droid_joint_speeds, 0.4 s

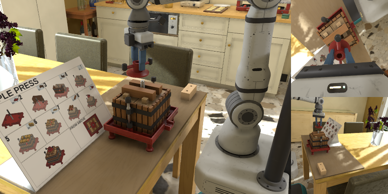R joints -22 -4 104 0 80 -39, 412 144 290, 1 0 -100, -87 48 -1, 33. Torso joints 335. Camera -9 914 625, 40 -79 -46, -89 -46 0

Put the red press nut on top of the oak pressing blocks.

[0.10, -0.05, 0.20, 0.01, -0.16, -0.05, 0.79, 0.000]
